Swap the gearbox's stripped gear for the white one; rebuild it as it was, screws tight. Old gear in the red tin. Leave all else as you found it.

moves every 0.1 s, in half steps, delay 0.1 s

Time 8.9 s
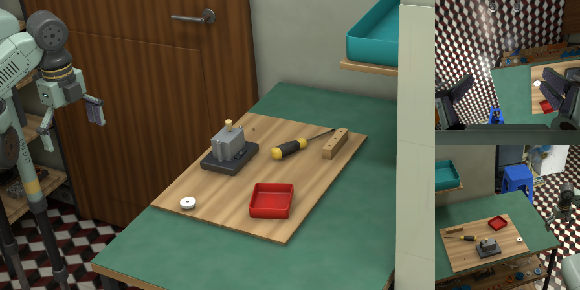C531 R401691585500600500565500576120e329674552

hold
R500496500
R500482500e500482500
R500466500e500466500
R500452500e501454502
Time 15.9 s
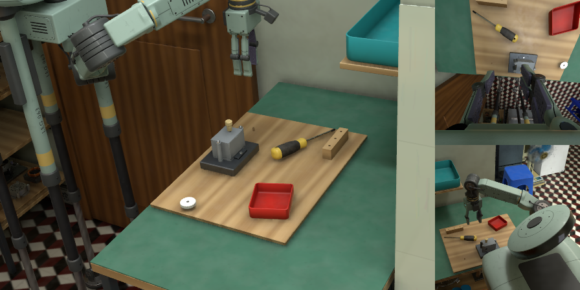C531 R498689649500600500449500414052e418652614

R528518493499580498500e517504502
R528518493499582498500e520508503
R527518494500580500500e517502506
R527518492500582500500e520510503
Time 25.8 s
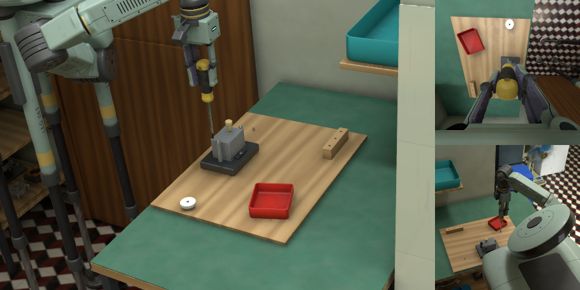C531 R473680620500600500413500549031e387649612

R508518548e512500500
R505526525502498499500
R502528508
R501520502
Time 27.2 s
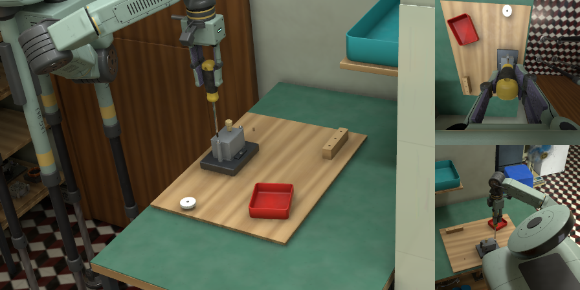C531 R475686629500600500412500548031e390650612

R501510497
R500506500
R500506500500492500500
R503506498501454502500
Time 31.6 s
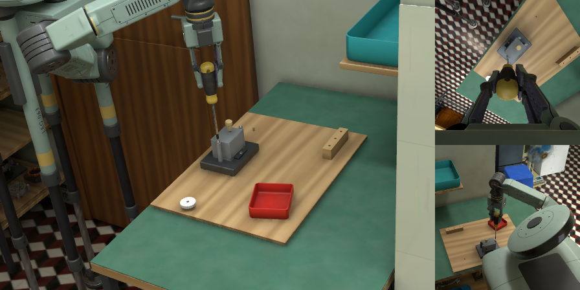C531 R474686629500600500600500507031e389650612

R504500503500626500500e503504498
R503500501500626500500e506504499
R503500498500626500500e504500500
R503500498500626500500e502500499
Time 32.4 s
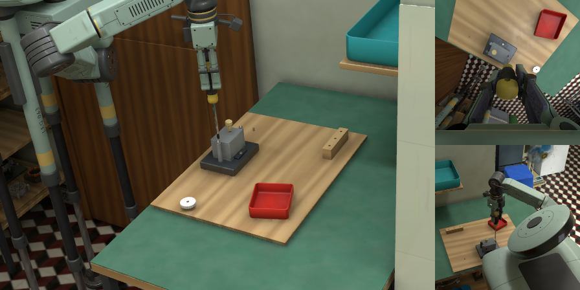C531 R475686629500600500486500401031e390651611

R501498497500626500500e501506497
R499500498500622500500e499502498
R496500497500626500500e497494504
R496500497500626500500e497496502
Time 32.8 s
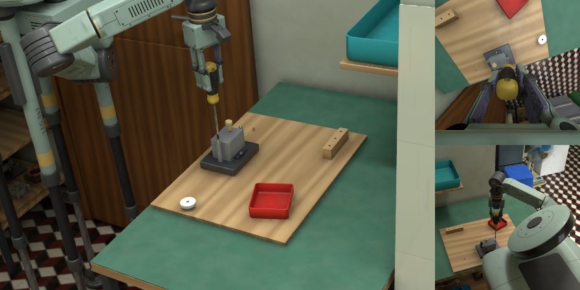C531 R475686628500600500415500448031e390651611

R497500499500626500500e497498502
R497500499500618500500e497494504
R497500499500576500500
R500498500500528500500
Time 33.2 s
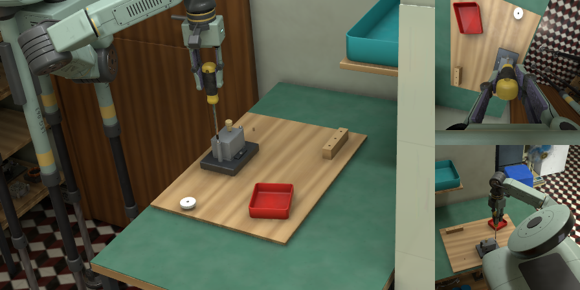C531 R475687628500600500406500534031e389650612

hold
hold
R502502503500500500500
R503506505
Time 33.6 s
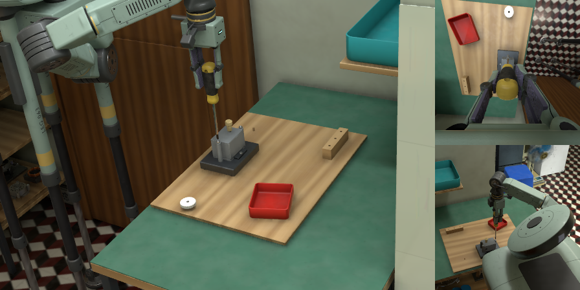C531 R475686628500600500411500545031e389649612

R503508505
R501506502
R500506500
R500506500500492500500
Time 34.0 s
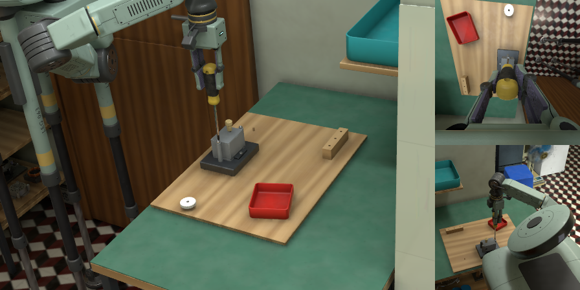C531 R475688629500600500411500545031e389649612

R503506501500452500500e511530483
R503506501502406499500
R503506501502382499500
R503508501502374499500e518546479
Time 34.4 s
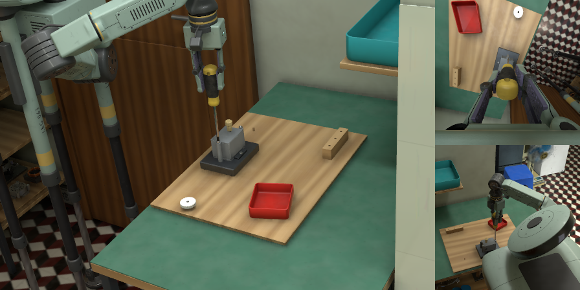C531 R475688629499600500401500514031e392654609

R503508501502376499500e509528488
R501508502502378499500e502512495
R501508502502376499500e495502498
R499508503501374497500e495504498
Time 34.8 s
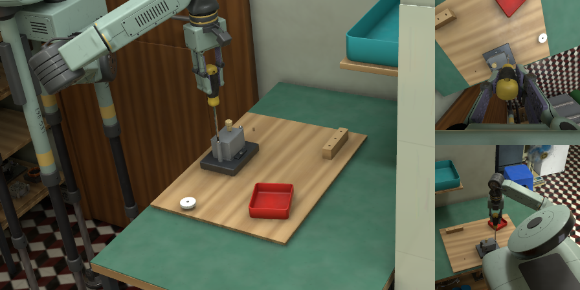C531 R475688629499600500426499432031e395660607

R501508502502374499500e496506497
R501508502502374499500e495502498
R501508502502374499500e498510497
R501508502502378499500e497512495
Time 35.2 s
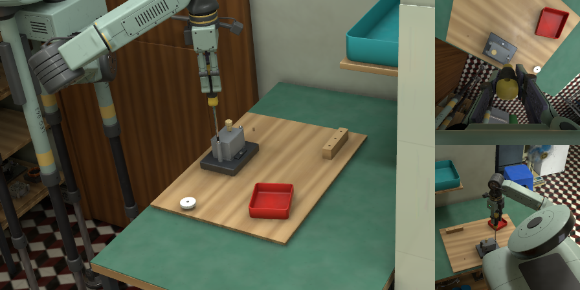C531 R475688629499600500508500400031e395659607

R498508501502374499500e494508497
R497508499502376499500e492506498
R497508499502376499500e494508497
R500508500500376500500e493502499
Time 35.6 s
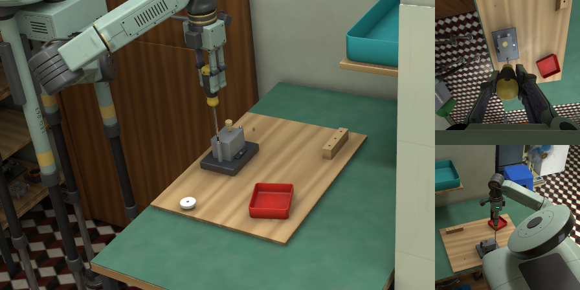C531 R475688630500600500582500443031e394660606

R500508500500374500500e493500499
R500508496502374499500e495508496
R500508496502376499500e494508497
R501508497502376499500e493504499
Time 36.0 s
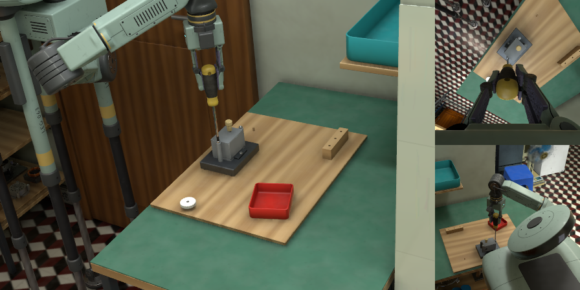C531 R474688630499600500596501528031e394660606

R499508498501376497500e495506498
R503508496502384499500e492502498
R503508496502424499500e495502498
Re495502498
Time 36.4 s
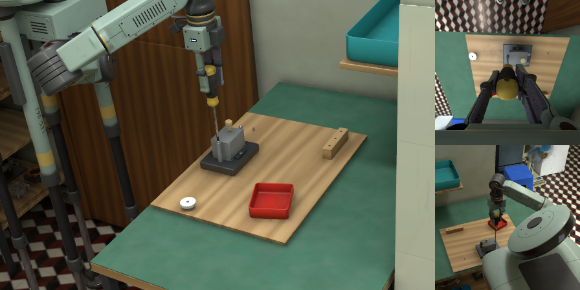C531 R474688629500600500541501591031e394660606

hold
hold
R501498502
R501490502
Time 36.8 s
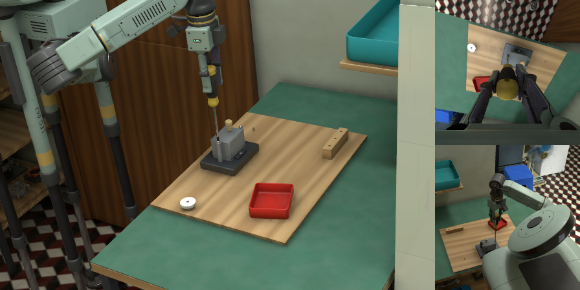C531 R474688629500600500529500596031e393660606

R501488502
R499490498502508499500
R499496498500548500500
R498498501500594500500e477452524
